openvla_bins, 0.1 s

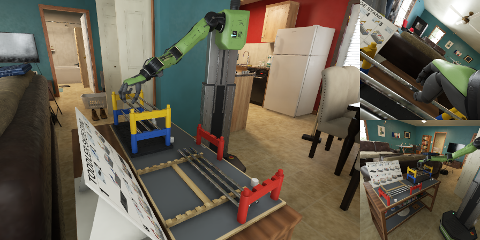R -250 -96 922, -25 95 21, -82 -9 -56, 26, tips 15 26 124, 23 68 126, 6 67 125, -10 40 66. Base. Camera 441, 3 -94 -34

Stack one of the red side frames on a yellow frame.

128 122 126 127 127 130 69 128 128 128 128 128 128 128 128 128 128 128 128 128 128 128
